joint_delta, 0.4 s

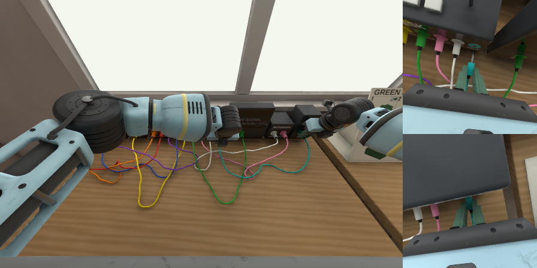R joints 100 62 -80 81 76 -64 20, 615 -466 58, 38 0 -92, 0 -100 0, 13. L joints 118 -3 -107 75 71 -70 84, 578 -76 60, 42 0 -91, 0 -100 0, 13. Torso joints 414. Base. Head 0 46. Camera 190 0 502, 70 0 -71, 0 -100 0

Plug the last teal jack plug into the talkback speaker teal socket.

R497509502515494509508516 L500500500500500500500487 B500500500
